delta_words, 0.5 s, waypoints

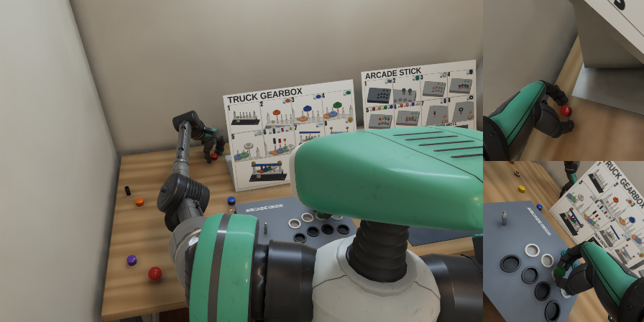R 202 717 665, 0 100 1, -51 -1 86, 17, tips 15 31 124, 24 63 125, 6 62 125, -10 43 56, -22 42 51. L -115 774 987, -1 100 0, -50 -1 -86, 40, tips 15 -19 124, 24 -74 125, 6 -75 125, -10 -40 66, -21 -39 59. Base. Camera 789, -1 63 78, 100 2 0

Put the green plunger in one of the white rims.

R down 4 close 15t501510497i499493498m500496498r500500500l500500500 L down 2 tipaway 0 open 1t500500500i500500500m500500500r500500500l500500500 B500500500
